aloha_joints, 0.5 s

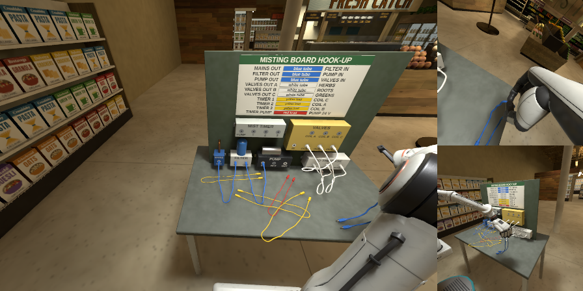R joints 50 22 95 -41 38 52, 474 -557 1004, 14 1 -99, 3 -100 0, 0, tips 24 55 155, 27 74 157, 9 64 89, -14 61 79, -31 59 72. Torso joints 502. Base. Camera 28 158 1584, 81 3 -59, 4 -100 0
[0.880, 0.377, 1.653, -0.709, 0.665, 0.909, 0.00, 0.024, 0.055, 0.155, 0.027, 0.074, 0.157, 0.009, 0.064, 0.089, -0.014, 0.061, 0.079, -0.031, 0.059, 0.072, 0.502, 0.000, 0.000, 0.000]

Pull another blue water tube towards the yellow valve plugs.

[0.909, 0.376, 1.436, -0.622, 0.883, 0.647, 0.00, 0.028, 0.079, 0.141, 0.031, 0.051, 0.141, 0.009, 0.064, 0.090, -0.014, 0.061, 0.079, -0.030, 0.059, 0.073, 0.502, 0.000, 0.000, 0.000]
